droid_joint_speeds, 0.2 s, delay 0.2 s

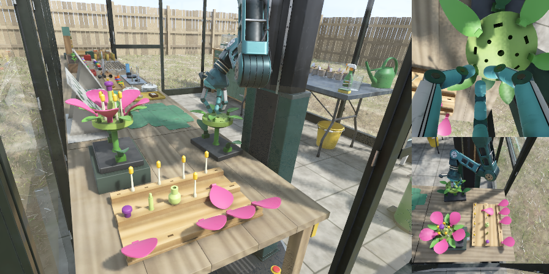R joints 121 -33 137 41 -106 94, 88 -121 196, -1 0 -100, -92 39 1, 18, tips 0 -18 152, 13 8 151, -16 9 152. Torso joints 826. Base. Camera 672 646 509, -53 -74 -41, -83 56 4

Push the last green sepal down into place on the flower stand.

[0.03, 0.00, -0.01, 0.04, -0.02, -0.01, 0.93, 0.000, 0.010, 0.001, -0.011, -0.003, 0.002, 0.000, 0.000, 0.000, 0.000, 0.000, 0.000, 0.00]
